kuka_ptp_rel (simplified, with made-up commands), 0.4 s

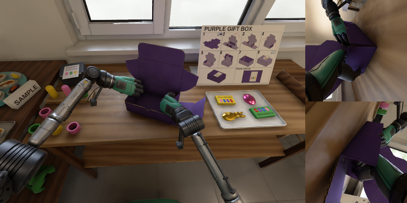R joints 4 9 -20 116 -8 -44 -61, 543 -130 36, 76 -44 -47, 46 88 -8, 0, tips 19 43 122, 21 56 125, 5 52 125, -13 48 121, -28 50 109. L joints 50 20 -34 67 -95 67 60, 624 46 38, 58 -36 -73, 47 88 -7, 9, tips 17 -36 123, 21 -59 124, 4 -59 123, -13 -60 121, -28 -59 109. Torso joints 216. Base. Head -3 40. Camera 151 -5 502, 66 -5 -75, -6 -100 1

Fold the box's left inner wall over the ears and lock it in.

R: PTP_REL {A1 0.01, A2 0.00, A3 0.01, A4 -0.05, A5 0.02, A6 0.03, A7 0.00}
L: PTP_REL {A1 0.48, A2 -0.27, A3 -0.06, A4 -0.86, A5 0.33, A6 0.62, A7 -0.67}
L: GRIP(1.5)
L: SET_thumb({thumb_x -0.6, thumb_y -5.5, thumb_z -1.5})
L: SET_index({index_x 0.2, index_y 2.0, index_z -0.1})
L: SET_middle({middle_x 0.5, middle_y 1.7, middle_z 0.6})
